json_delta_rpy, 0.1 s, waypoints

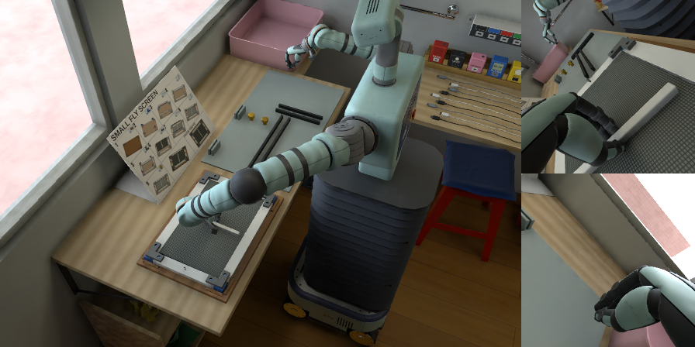R 457 -399 127, 10 0 -99, 99 0 10, 0, tips 13 37 104, 18 44 105, 4 41 105. L 407 385 44, 1 -2 -100, -1 100 -2, 7, tips 14 -29 104, 19 -48 105, 3 -49 104. Base. Camera -138 1202 1384, 28 -60 -75, -91 -42 0

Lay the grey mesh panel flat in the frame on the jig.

{"right": {"position": {"x": -0.1, "y": 0.4, "z": 0.0}, "rotation": {"roll": -0.3, "pitch": 0.3, "yaw": 0.3}, "thumb": {"thumb_x": -0.3, "thumb_y": 1.9, "thumb_z": -1.2}, "index": {"index_x": -0.4, "index_y": -2.2, "index_z": -1.1}, "middle": {"middle_x": -0.7, "middle_y": -0.2, "middle_z": -0.6}}, "left": {"position": {"x": 0.4, "y": 0.9, "z": -5.1}, "rotation": {"roll": -0.2, "pitch": 0.0, "yaw": 0.0}, "grip": 0.00, "thumb": {"thumb_x": 3.6, "thumb_y": -20.1, "thumb_z": -8.1}, "index": {"index_x": -1.8, "index_y": 13.2, "index_z": -6.6}, "middle": {"middle_x": 0.7, "middle_y": 4.1, "middle_z": -2.0}}, "base": {"forward": 0.0, "left": -0.2, "turn_left": 0.0}}
